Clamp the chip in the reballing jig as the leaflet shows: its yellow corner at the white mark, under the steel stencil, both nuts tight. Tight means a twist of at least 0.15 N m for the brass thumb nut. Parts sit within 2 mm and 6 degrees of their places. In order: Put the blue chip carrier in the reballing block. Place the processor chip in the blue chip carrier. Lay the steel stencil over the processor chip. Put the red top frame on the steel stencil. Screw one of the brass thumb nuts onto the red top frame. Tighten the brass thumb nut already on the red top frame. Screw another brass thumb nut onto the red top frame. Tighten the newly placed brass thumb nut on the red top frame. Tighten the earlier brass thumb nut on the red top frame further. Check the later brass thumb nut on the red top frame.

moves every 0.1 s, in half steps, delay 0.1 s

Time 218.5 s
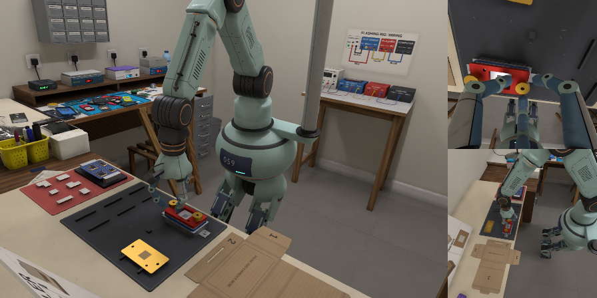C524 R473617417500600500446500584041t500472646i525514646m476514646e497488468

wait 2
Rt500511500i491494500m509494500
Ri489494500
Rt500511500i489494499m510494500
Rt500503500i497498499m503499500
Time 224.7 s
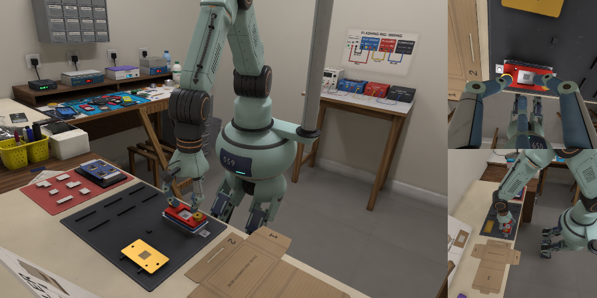C524 R485611408500600500441500581041t500472647i525514647m476515646e504486466

R526508481500474500500
R517512487498474499500
R510514492499472497500
R502516497500474500500
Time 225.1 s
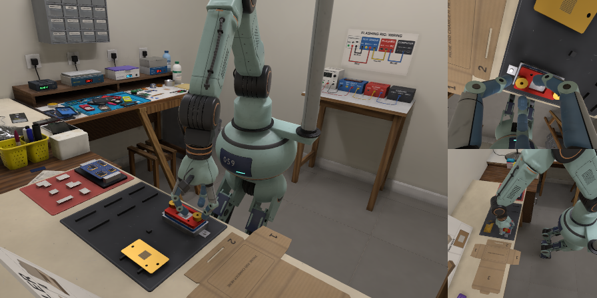C524 R489613405500600500428500569041t500472647i525514647m476515646e505488464

R498516499500486500500
R502516501500496500500
R501512503
R499508502
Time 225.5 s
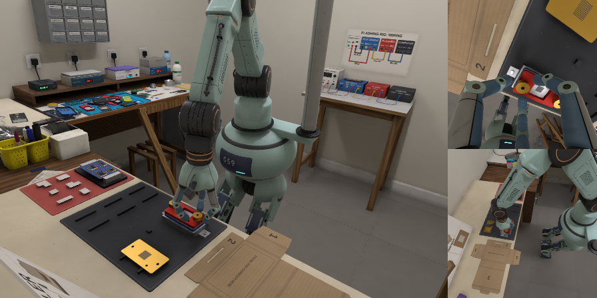C524 R490616405500600500422500562041t500472647i525514647m476515646e505490462

R500504500
R500502500
hold
hold
Rt500506500i495497500m505497500
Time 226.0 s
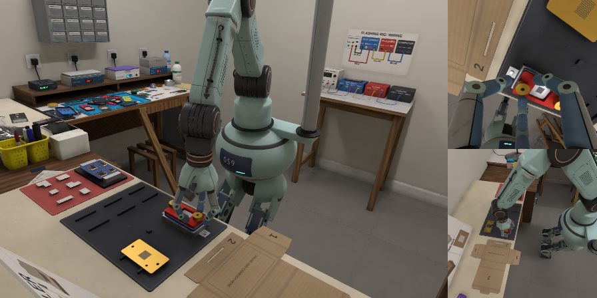C524 R490617405500600500422500562041t500472647i525514647m476515646e505490461

Rt500512500i489494500m510494500
Rt500512500i489494500m510494500
Rt500511500i489494500m510494500
Rt500507497i492495496m508495496
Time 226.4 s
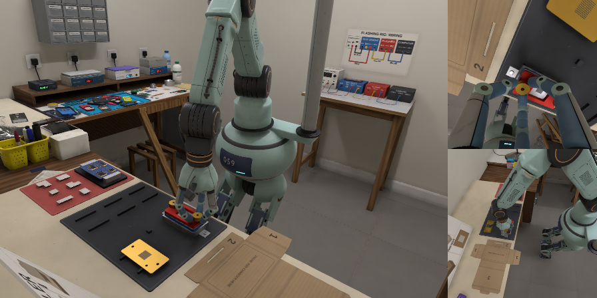C524 R490617405500600500422500562022t500482647i516510647m483510647e505490461

Rt500515491i481489487m520488487
Rt500523484i472483477m529483477
R500500500500506500500t500523485
R500498500500514500500t500523486i472484479
